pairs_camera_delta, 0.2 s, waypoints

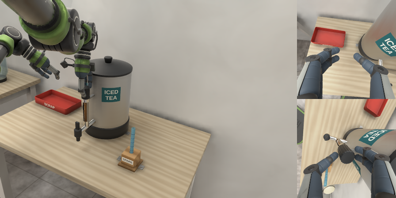R -260 -40 1009, -8 72 69, 4 -69 73, 40, tips 0 -29 145, 12 28 147, -12 28 147. L -439 -108 1115, 16 48 86, 91 27 -32, 34, tips 0 26 145, 12 -25 147, -12 -25 147. Base. Camera 724, 10 -89 -46

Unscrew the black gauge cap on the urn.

R: position x=-1 y=+0 z=+0 rotation rx=-3.6 ry=+31.4 rz=+16.1 grip=+1 thumb thumb_x=+0 thumb_y=+0 thumb_z=+0 index index_x=+0 index_y=+0 index_z=+0 middle middle_x=+0 middle_y=+0 middle_z=+0 | L: position x=+0 y=+0 z=+0 rotation rx=+0.0 ry=+0.0 rz=-0.1 grip=+1 thumb thumb_x=+0 thumb_y=+0 thumb_z=+0 index index_x=+0 index_y=+0 index_z=+0 middle middle_x=+0 middle_y=+0 middle_z=+0 | base forward=+0 left=+0 turn_left=+0.0
